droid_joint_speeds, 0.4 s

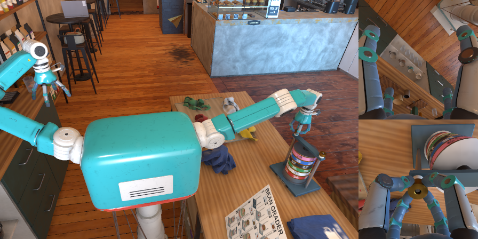R joints 5 114 -59 51 -34 72 -23, 156 -831 282, 1 1 -100, -78 63 0, 20, tips 0 -17 121, 16 0 121, 0 17 121, -18 0 122. L joints 101 92 -60 108 -57 115 -42, 332 375 522, 0 0 -100, 0 -100 0, 126, tips 0 73 123, 73 0 123, 0 -73 123, -73 0 123. Torso joints 597. Base. Camera -685 9 1073, 79 -17 -59, -20 -98 2

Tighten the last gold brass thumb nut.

[-0.10, 0.01, 0.08, 0.00, 0.02, -0.01, 2.07, 0.96, 0.000, 0.000, 0.000, 0.000, 0.000, 0.000, 0.000, 0.000, 0.000, 0.000, 0.000, 0.000, 0.00, 0.00, 0.00, 0.00, 0.00, 0.00, 0.00, 0.00, 0.000, 0.000, 0.000, 0.000, 0.000, 0.000, 0.000, 0.000, 0.000, 0.000, 0.000, 0.000, 0.000, 0.000, 0.000, 0.000]
